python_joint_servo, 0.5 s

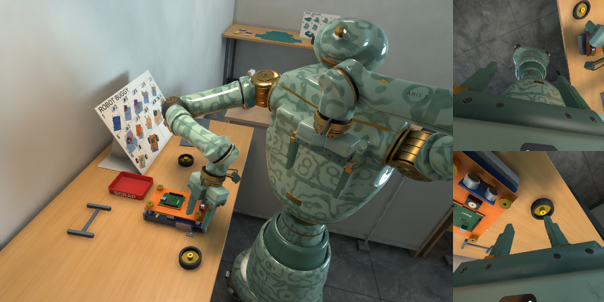R joints 80 38 -82 123 -162 113 44, 461 -127 112, 35 0 -94, -1 100 -1, 56. L joints 143 33 -98 121 162 -104 117, 333 102 349, 0 0 -100, 0 -100 0, 110. Torso joints 293. Base. Camera 817 278 728, -61 -55 -57, -71 70 9
right.servo_j([1.403, 0.655, -1.434, 2.145, -2.824, 1.976, 0.775])
right.gripper.move(0.056)
left.servo_j([2.488, 0.574, -1.715, 2.116, 2.825, -1.812, 2.037])
left.gripper.move(0.110)
torso.move(0.293)
base.move(0.000, 0.000, 0.000)

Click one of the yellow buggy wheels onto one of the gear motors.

right.servo_j([1.725, 0.100, -2.105, 1.802, -2.863, 1.962, 1.808])
right.gripper.move(0.082)
left.servo_j([2.488, 0.571, -1.715, 2.114, 2.825, -1.811, 2.037])
